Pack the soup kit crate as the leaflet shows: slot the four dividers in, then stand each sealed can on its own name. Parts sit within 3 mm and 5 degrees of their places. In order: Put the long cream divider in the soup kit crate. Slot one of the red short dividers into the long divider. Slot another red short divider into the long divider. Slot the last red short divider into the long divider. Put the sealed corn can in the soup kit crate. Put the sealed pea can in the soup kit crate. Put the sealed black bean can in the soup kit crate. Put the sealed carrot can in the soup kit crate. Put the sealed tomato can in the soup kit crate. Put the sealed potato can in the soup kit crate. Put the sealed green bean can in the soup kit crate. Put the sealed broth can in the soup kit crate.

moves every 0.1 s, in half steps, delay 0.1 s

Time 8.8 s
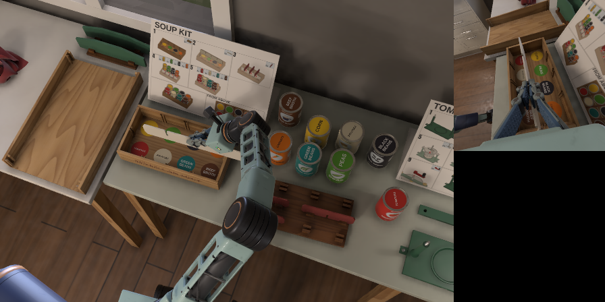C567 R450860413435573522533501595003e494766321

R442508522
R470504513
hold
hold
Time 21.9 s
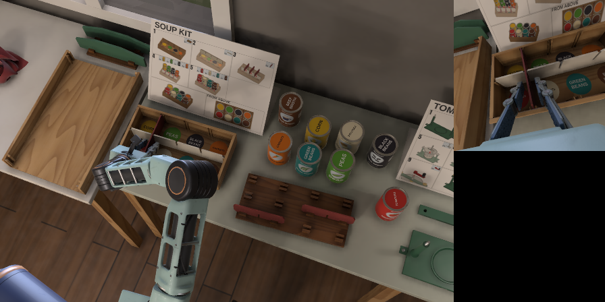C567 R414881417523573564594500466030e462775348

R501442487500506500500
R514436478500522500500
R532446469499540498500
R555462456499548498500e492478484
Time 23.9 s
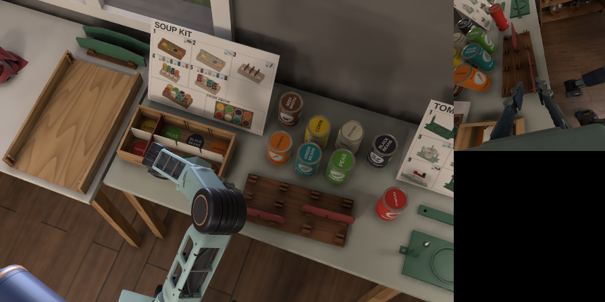C567 R482865366564575483475500403030e479758324

R508500494499504498500
hold
hold
R511526498
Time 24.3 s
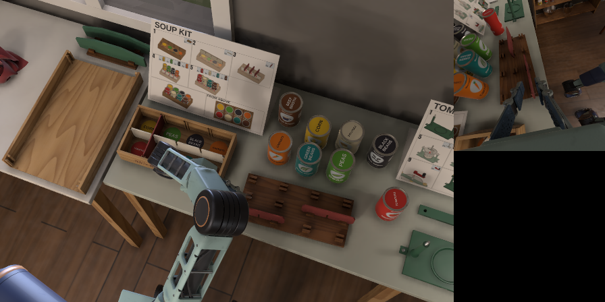C567 R484865365564574480471500404030e480757323

R523550494
R529558493
R528552491e526528514
R522542493
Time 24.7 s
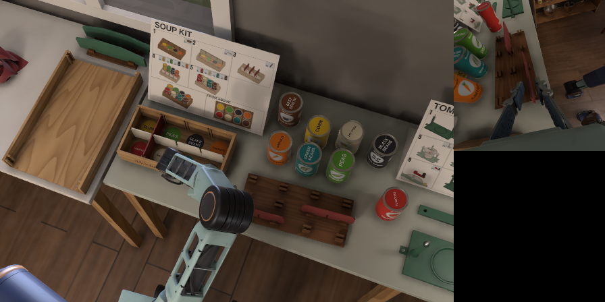C567 R489875364564574480471500404030e483761326

R517532493501500502470
R508516497
hold
hold
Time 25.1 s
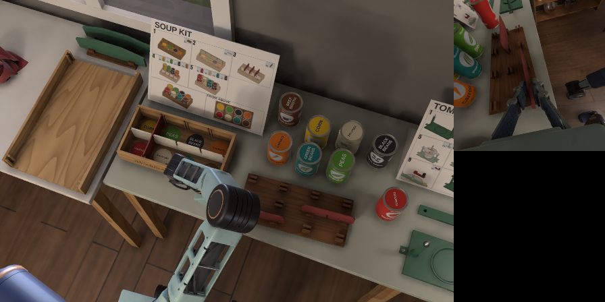C567 R492880362564574481471500404005e486765328

hold
hold
R500496500
R500472500
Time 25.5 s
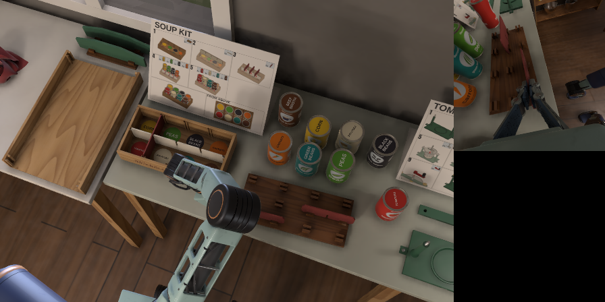C567 R492880363564575481471500404003e486765328

R498446501499498498500
R490434507499484498500e483456461
R481440518500468500500
R460452537500456500500
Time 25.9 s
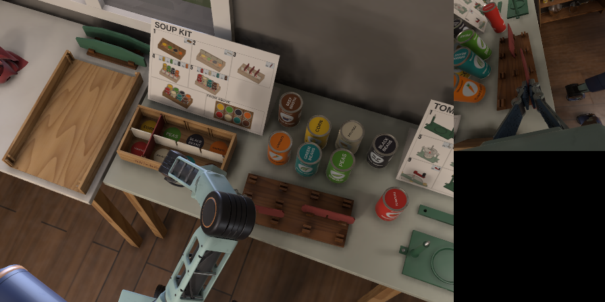C567 R490869364565575486479500402003e484759322

R438462554499446498500
R426474562499444498500e473484499
R423480564500444500500e481490501
R423488564501444502500e484494501
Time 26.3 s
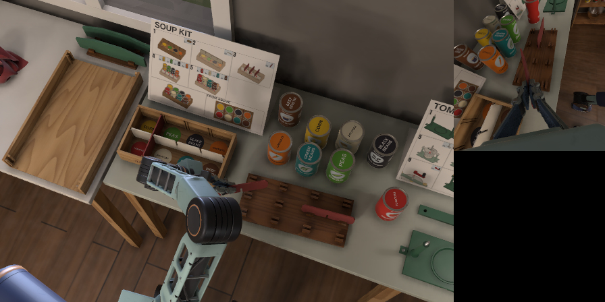C567 R477862375566574512518499402003e477752318

R420490567501442502500e487496502
R418494565500442500500e492500506
R417496566500442500500e497504509
R417500566501442502500e502508511
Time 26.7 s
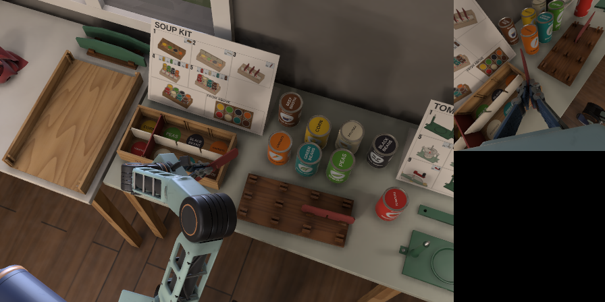C567 R459860390555574538558499419003e474752320

R417504566501442502500e506512513
R423508562501448502500e508516516
R430510557501452502500e511518517
R440510548501458502500e513518515
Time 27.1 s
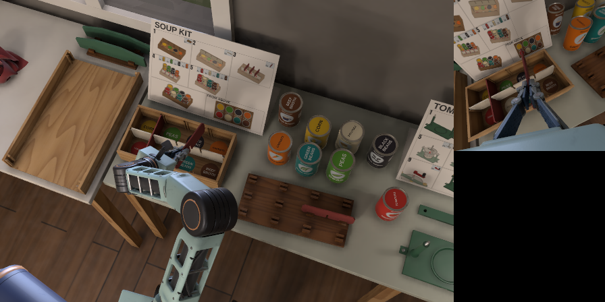C567 R442861404535574557585499448003e474754323

R453508537501466502500e512516514
R473506521501482502500
R493502507501494502500
hold
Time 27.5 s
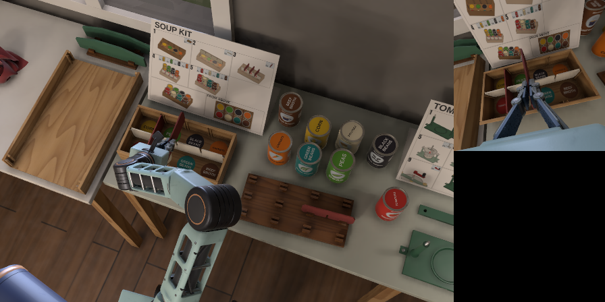C567 R433862410523574563594500466003e476758326

hold
R498504501
R498508504
R499514503
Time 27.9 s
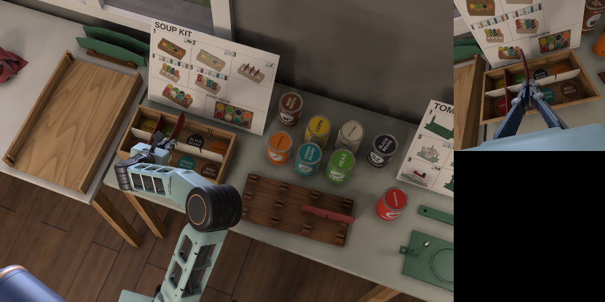C567 R433863410523574563594500466003e477758326

R500518500
R500522500
R500528500
R500538500
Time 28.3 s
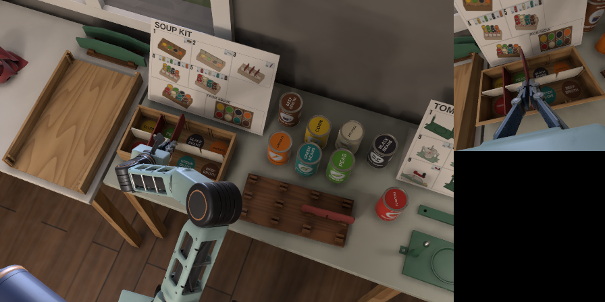C567 R433867411523574563594500466003e477760329

R500544500
R500548500
R499546498
R499538498
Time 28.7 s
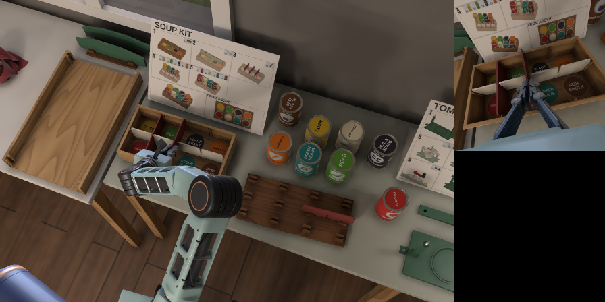C567 R433877411523574563594500466003e477766335

R499528498
R500514500
hold
R500506500498500501500
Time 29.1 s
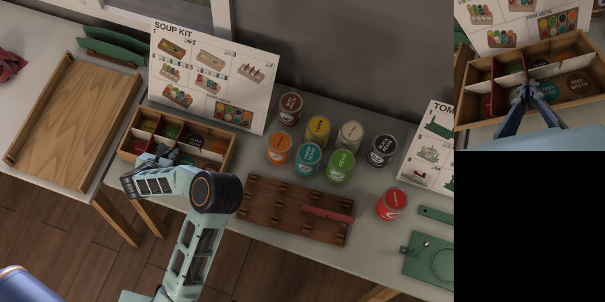C567 R433881411523574563594500466003e477770339

hold
R500500500500500500500
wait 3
R500500500500500500524
hold
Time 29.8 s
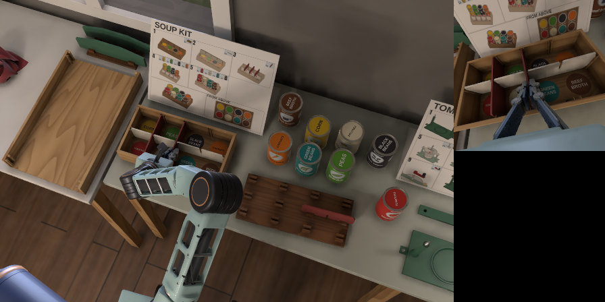C567 R433881411523574563594500466003e477770338

hold
hold
hold
hold
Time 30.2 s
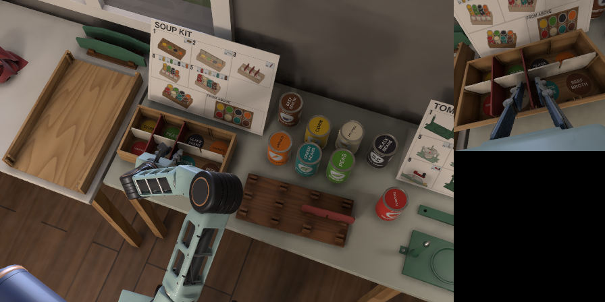C567 R433881410523574563594500466030e477770338

R500498500
R498476497
R499446491498502501500
R510436483498514501500
R530448480500530500500
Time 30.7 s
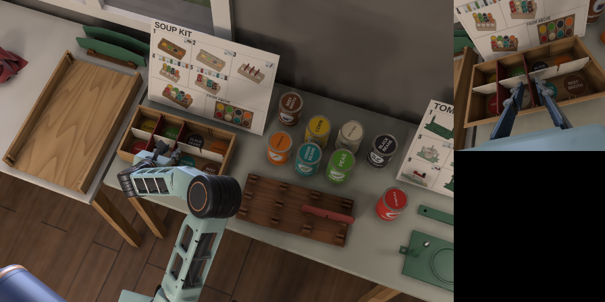C567 R433873409524574563593500464030e476765335

R552464477501538497500e491476480
R572472468501540497500e502478474
R585482462502538499500e510480472
R592488462502538499500e513482472
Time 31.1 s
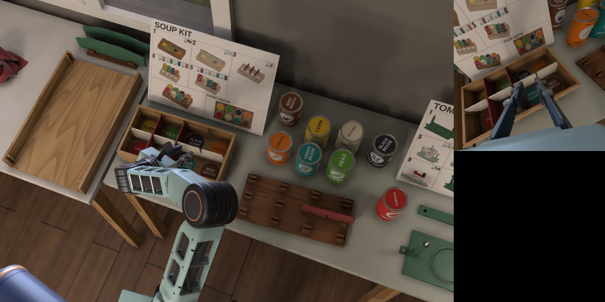C567 R446866403540574554580500441030e475758328

R594494460499538498500e512486475
R596498459499540498500e513490477
R597500458501540497500e517494479
R599502457501540497500e517496479
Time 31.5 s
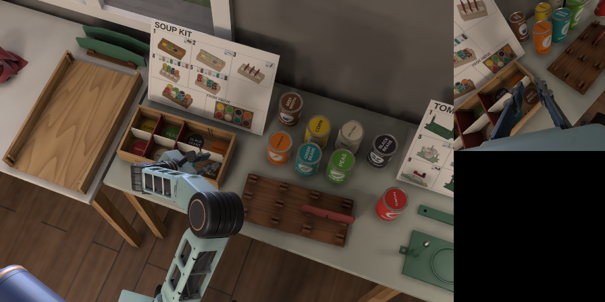C567 R466864394554573541560500420030e478755322

R599502457501538497500e520496479
R597500458499538498500e520498479
R597500458499538498500e521498481
R599500457501540497500e522502483
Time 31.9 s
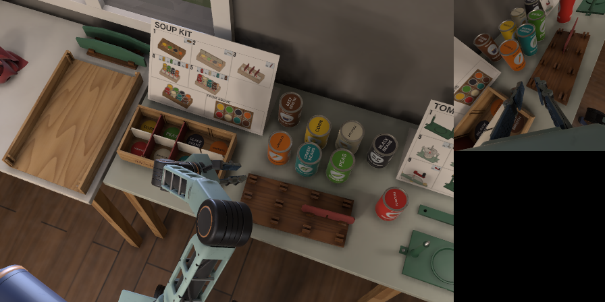C567 R488865385564573524535500406030e482754317

R596500456502538499500e522504483
R596500456500538500500e525506483
R599500457499540498500e525510488
R597502458499538498500e527514489
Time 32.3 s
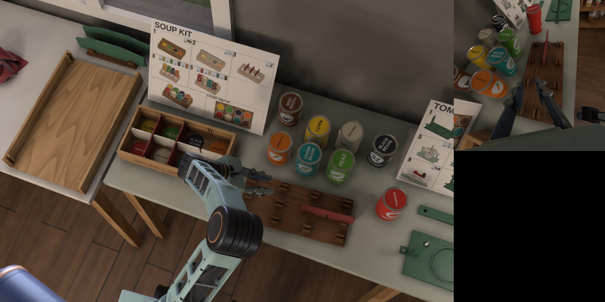C567 R509864375569572505507500400030e487754313

R591502460501536497500e528514491
R588500459501534497500e526516492
R574500467499530498500e523516494
R561500473499524498500e519516497
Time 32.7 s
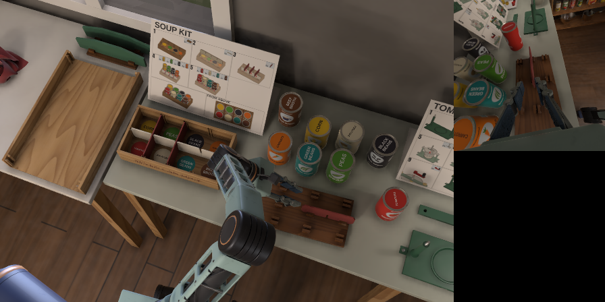C567 R529865366568572486480500402030e493757310

R536500485501514497500
R515500494
hold
R498500501500500500500
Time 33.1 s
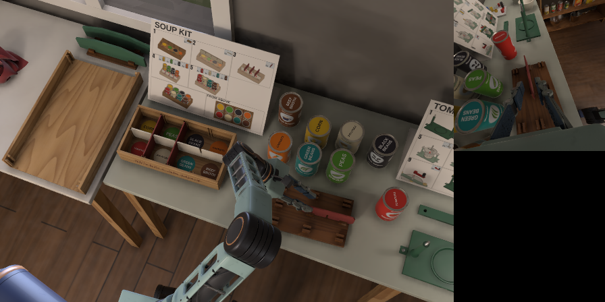C567 R535865364567571480471500404030e496760310

hold
R500502500
R511520498
R524544493
R530556491
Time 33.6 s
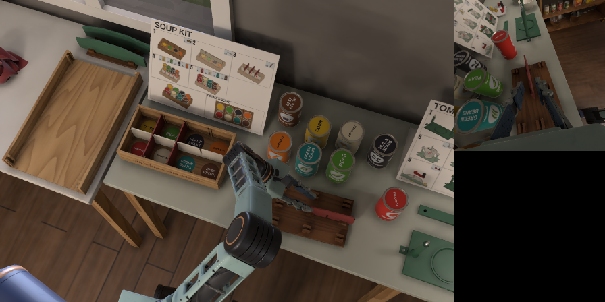C567 R536867363567571480471500404030e497761310

R530554491
R524544493
R520534494
R509520496e514514500
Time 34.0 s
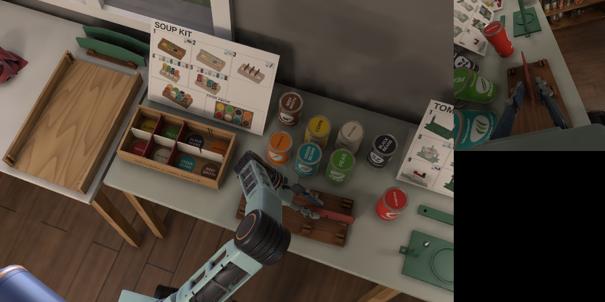C567 R543878362567571479471500404030e501767313

R503506498
hold
R500500500500500500470
hold
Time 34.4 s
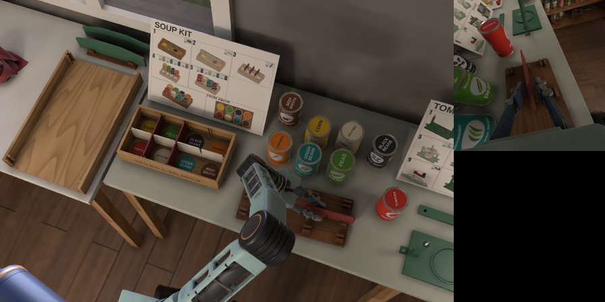C567 R544880361567571479471500404030e503769313

hold
hold
hold
hold
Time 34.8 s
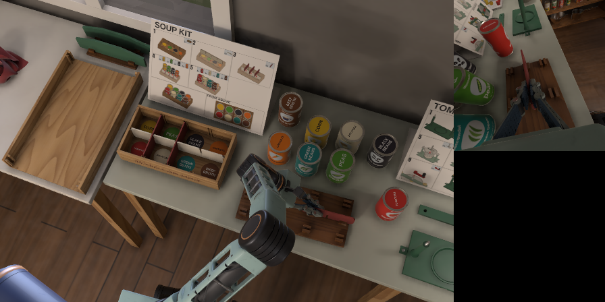C567 R544880361567571479471500404004e503769313

R500498500
R500474500
R500446500500498500500
R492436503500490500500
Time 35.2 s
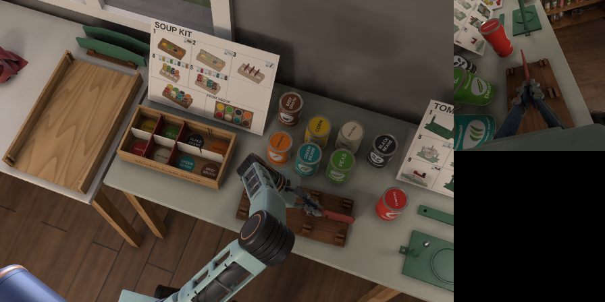C567 R544879361567571479471500404003e503767312

R482444505500478500500
R461454514500470500500e469454465
R440464522500464500500e465458470
R424474527499462498500e460462481
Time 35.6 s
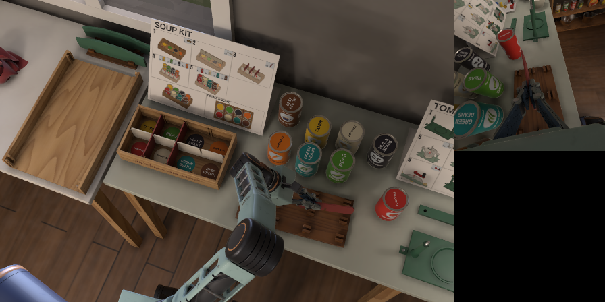C567 R540866363569571490485500401003e496757305

R416478530499462498500e459466486
R410486532498462501500e463470489
R410492532499462503500e467476491
R410494532498462501500e469480494
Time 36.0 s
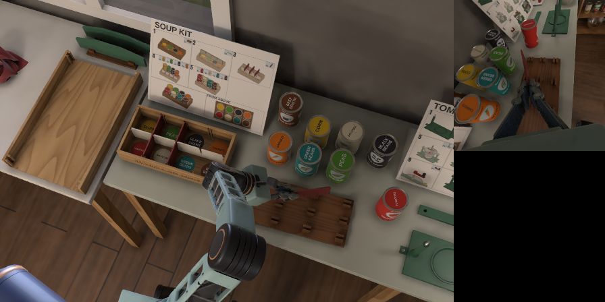C567 R522861369570571510514500401003e488749301

R410494532500462500500e472484497
R410498535500462500500e476486500
R411498536501462502500e479488502
R410498539501462502500e483492504
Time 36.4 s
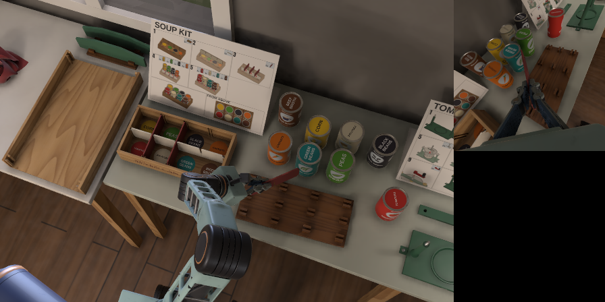C567 R502860376564571529542500409003e481746301

R412496541500462500500e487496506
R414498544498460501500e491500508
R418500546498460501500e496502512
R419502548501460502500e501506516
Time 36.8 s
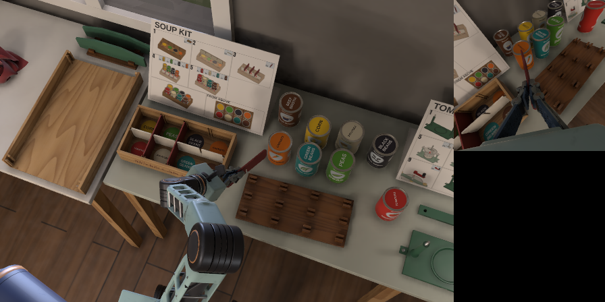C567 R481860386551571548569499427003e478745304

R422504548501462502500e506512520
R423506547501462502500
R423508547501462502500
R432510542500466500500
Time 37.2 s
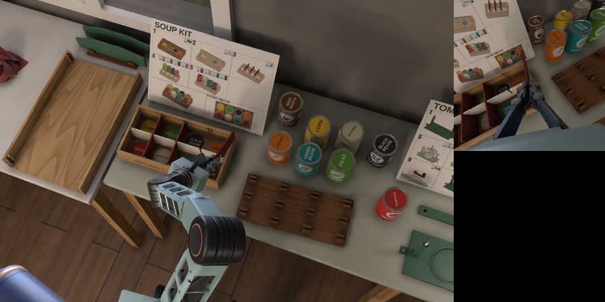C567 R466860396538571559585500447003e479747307

R444510535500470500500
R464506522501480502500
hold
hold
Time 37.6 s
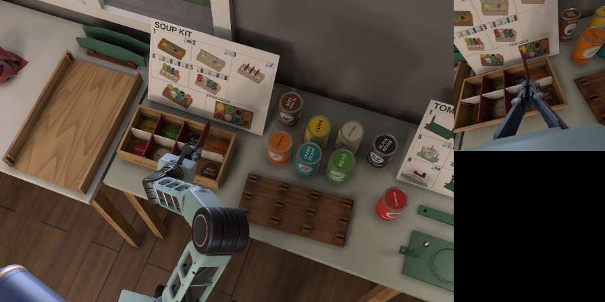C567 R453862403524571566594500466003e481750312

R500500500
hold
R499502503
R499506503499502498500
